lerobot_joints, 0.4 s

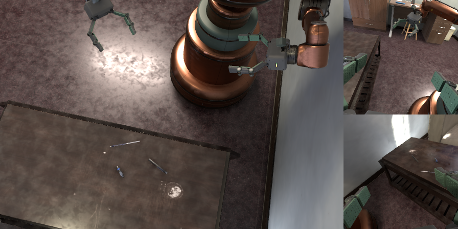R joints -29 22 38 118 96 -74 106, 334 -464 293, 70 55 -46, 64 -76 7, 138. L joints 16 8 -9 120 81 -98 122, 421 -34 404, -21 -91 -37, -96 26 -9, 138. Torso joints 349. Camera 1107 -249 1394, -40 1 -92, -6 100 4
{"right_j1.pos": -28.6, "right_j2.pos": 21.9, "right_j3.pos": 38.3, "right_j4.pos": 117.6, "right_j5.pos": 95.9, "right_j6.pos": -73.7, "right_j7.pos": 106.4, "right_grip.pos": 100, "left_j1.pos": 15.9, "left_j2.pos": 8.3, "left_j3.pos": -9.3, "left_j4.pos": 119.9, "left_j5.pos": 81.1, "left_j6.pos": -97.7, "left_j7.pos": 122.4, "left_grip.pos": 100, "t1.pos": 348.7}

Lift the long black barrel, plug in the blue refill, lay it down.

{"right_j1.pos": -28.2, "right_j2.pos": 22.7, "right_j3.pos": 38.1, "right_j4.pos": 117.7, "right_j5.pos": 95.8, "right_j6.pos": -74.1, "right_j7.pos": 106.8, "right_grip.pos": 70, "left_j1.pos": 16.9, "left_j2.pos": 8.1, "left_j3.pos": -9.8, "left_j4.pos": 119.0, "left_j5.pos": 80.4, "left_j6.pos": -97.4, "left_j7.pos": 122.5, "left_grip.pos": 71, "t1.pos": 348.7}
